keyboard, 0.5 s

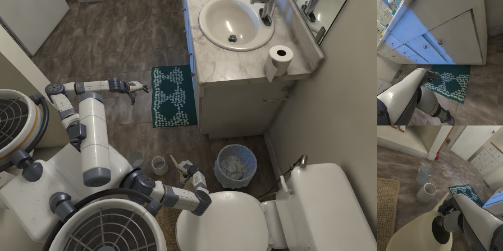R -66 1352 429, 0 100 0, -70 0 72, 0, tips 15 50 120, 21 63 124, 4 63 124, -12 57 120, -27 63 109. L -319 1053 797, 0 100 1, -64 0 -77, 96, tips 15 12 123, 21 -106 124, 4 -106 125, -13 -107 122, -28 -104 102. Camera 1645, -2 87 49, 100 3 0

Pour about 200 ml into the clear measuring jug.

R> a33 f6 s5 q1 thumb 0 -1 1
